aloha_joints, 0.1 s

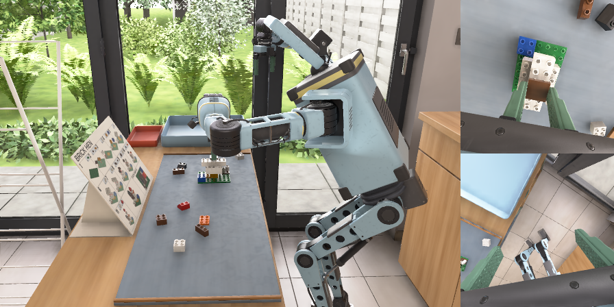R joints 153 55 -87 99 -67 115 -109, 459 -320 1111, 0 0 -100, -38 -93 0, 110. L joints 115 48 -80 112 87 -96 90, 483 219 868, 0 0 -100, 45 -89 0, 31. Torso joints 336. Base. Camera -136 1547 1446, 36 -86 -36, -92 -38 0
[2.006, 0.835, -1.396, 1.954, 1.526, -1.684, 1.577, 0.28, 2.665, 0.966, -1.516, 1.722, -1.162, 2.005, -1.899, 1.00, 0.336, 0.000, 0.000, 0.000]

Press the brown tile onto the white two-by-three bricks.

[1.998, 0.838, -1.399, 1.954, 1.518, -1.678, 1.573, 0.20, 2.665, 0.966, -1.516, 1.722, -1.162, 2.005, -1.899, 1.00, 0.336, 0.000, 0.000, 0.000]
